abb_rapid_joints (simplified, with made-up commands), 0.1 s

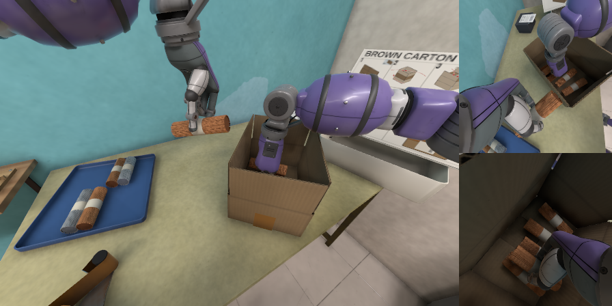R joints 131 47 -101 100 97 -82 -102, 539 -212 56, 56 -22 -80, -70 39 -60, 12, tips 14 30 124, 14 70 125, 6 45 63, -10 43 56. L joints 145 17 -85 80 109 -97 35, 474 -8 252, -43 22 -87, -73 49 49, 13, tips 14 -30 124, 14 -70 125, 7 -45 63, -10 -44 56. Torso joints 359. Base. Camera 192 -16 392, 78 -15 -60, -19 -98 0
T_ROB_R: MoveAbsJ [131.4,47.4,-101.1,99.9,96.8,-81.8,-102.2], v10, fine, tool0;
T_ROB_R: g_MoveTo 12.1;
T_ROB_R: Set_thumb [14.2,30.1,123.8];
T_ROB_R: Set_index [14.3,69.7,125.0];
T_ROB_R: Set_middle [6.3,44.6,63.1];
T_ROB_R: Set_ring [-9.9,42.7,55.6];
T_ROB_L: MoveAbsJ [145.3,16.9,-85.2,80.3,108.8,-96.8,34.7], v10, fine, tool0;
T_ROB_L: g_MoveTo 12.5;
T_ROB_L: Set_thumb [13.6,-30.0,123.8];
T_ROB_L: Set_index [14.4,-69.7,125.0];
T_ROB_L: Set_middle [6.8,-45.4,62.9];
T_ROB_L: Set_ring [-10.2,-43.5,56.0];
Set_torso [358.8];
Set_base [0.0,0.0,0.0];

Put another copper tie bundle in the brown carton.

T_ROB_R: MoveAbsJ [131.4,47.4,-101.1,100.0,96.7,-81.7,-102.2], v10, fine, tool0;
T_ROB_R: g_MoveTo 0.0;
T_ROB_R: Set_thumb [14.8,37.5,121.3];
T_ROB_R: Set_index [15.3,62.2,123.5];
T_ROB_R: Set_middle [6.3,44.1,63.1];
T_ROB_R: Set_ring [-9.8,42.4,55.9];
T_ROB_L: MoveAbsJ [145.4,16.9,-85.1,80.2,108.9,-96.9,34.7], v10, fine, tool0;
T_ROB_L: g_MoveTo 0.0;
T_ROB_L: Set_thumb [18.6,-63.0,108.8];
T_ROB_L: Set_index [21.4,-33.6,109.8];
T_ROB_L: Set_middle [6.8,-45.5,62.9];
T_ROB_L: Set_ring [-10.2,-43.6,56.0];
Set_base [0.0,-0.1,0.0];
